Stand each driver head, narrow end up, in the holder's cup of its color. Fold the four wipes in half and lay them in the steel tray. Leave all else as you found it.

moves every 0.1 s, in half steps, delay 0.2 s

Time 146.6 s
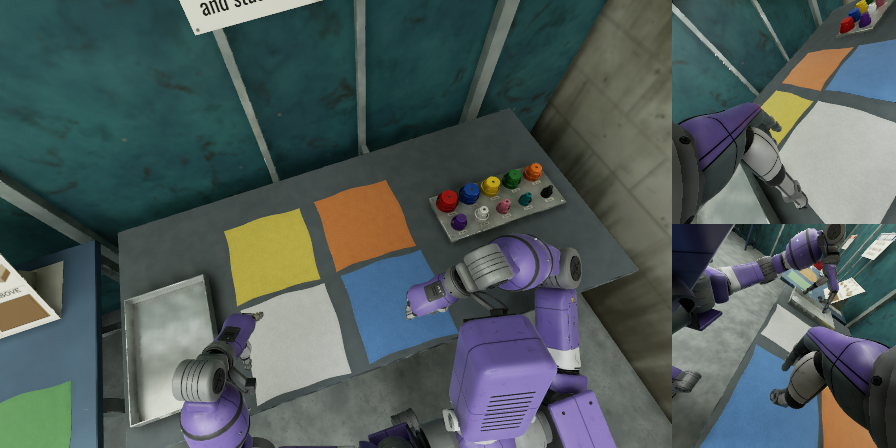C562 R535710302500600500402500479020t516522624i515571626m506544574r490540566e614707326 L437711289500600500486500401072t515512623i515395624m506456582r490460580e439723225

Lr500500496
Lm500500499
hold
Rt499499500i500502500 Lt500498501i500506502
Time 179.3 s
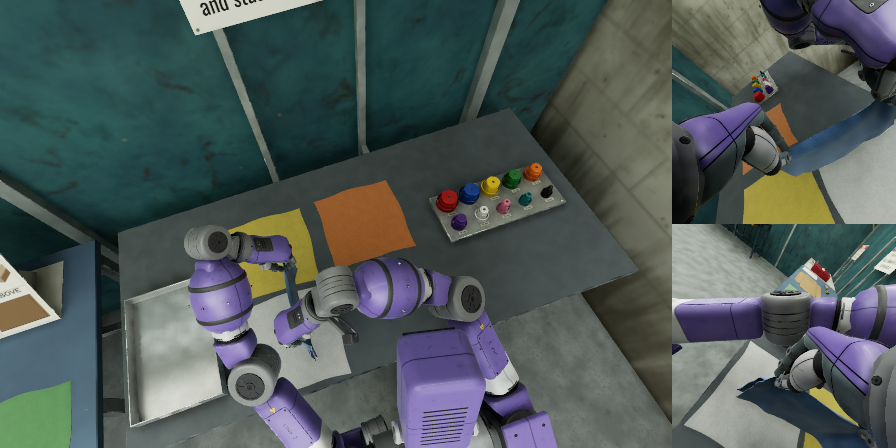C562 R462702287500600500404500470000t515541625i523554625m508553626r490543555e547693305 L450701328500600500405500470000t515457622i517443623m506455562r490456555e441696268

B504539501
B504540500
B504541500
B504542500
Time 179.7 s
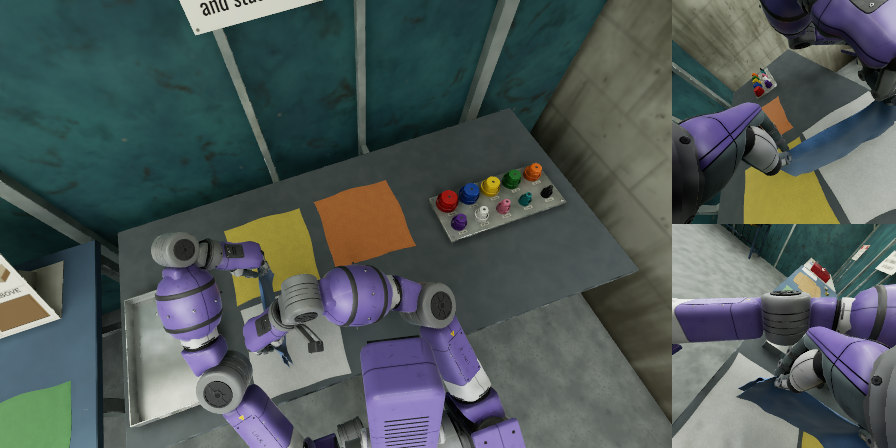C562 R446702284500600500405500470000t515541625i523554625m508553626r490543555e531693302 L434701325500600500405500470000t515457622i517443623m506455562r490456555e425696265

B505542500
B505542500
B504542500
B504542500
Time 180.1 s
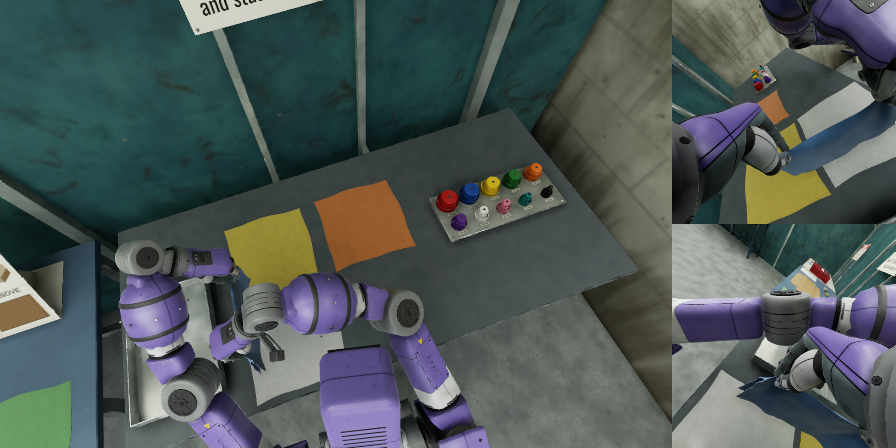C562 R429702281500600500405500470000t515541625i523554625m508553626r490543555e514693298 L416701321500600500405500470000t515457622i517443623m506455562r490456555e408696262

B504541500
B505540500
B504540500
B504539501
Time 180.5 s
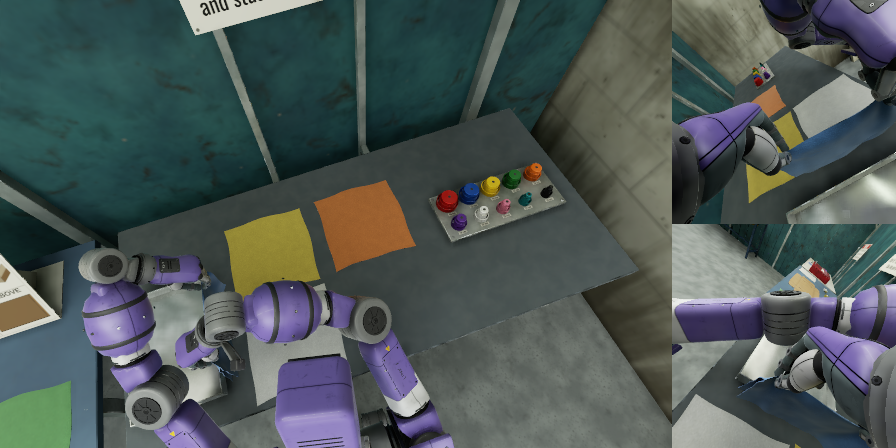C562 R412702277500600500405500470000t515541625i523554625m508553626r490543555e497693295 L400701318500600500405500470000t515457622i517443623m506455562r490456555e391696258

B504538501
B504537500
B504536500
B503533500
